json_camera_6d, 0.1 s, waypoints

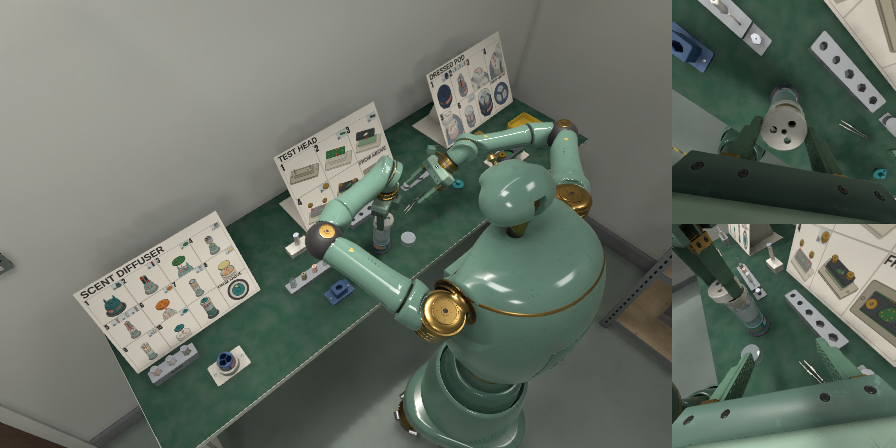R 264 -108 1468, -68 62 38, -30 -72 63, 85. L 150 -17 1374, 6 60 80, 40 -75 53, 59. Base. Camera 2090, -6 -60 -79
{"right": {"position": [0.264, -0.108, 1.468], "rotation": [-0.663, -0.314, -0.679, -0.304, -0.716, 0.628], "gripper": 0.085}, "left": {"position": [0.150, -0.017, 1.374], "rotation": [-0.913, -0.294, 0.284, 0.405, -0.745, 0.530], "gripper": 0.059}, "base": [0.000, 0.000, 0.000]}

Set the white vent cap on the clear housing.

{"right": {"position": [0.233, -0.083, 1.467], "rotation": [-0.509, -0.289, -0.811, -0.548, -0.618, 0.564], "gripper": 0.085}, "left": {"position": [0.150, -0.017, 1.374], "rotation": [-0.913, -0.293, 0.285, 0.405, -0.745, 0.530], "gripper": 0.047}, "base": [0.000, 0.000, 0.000]}
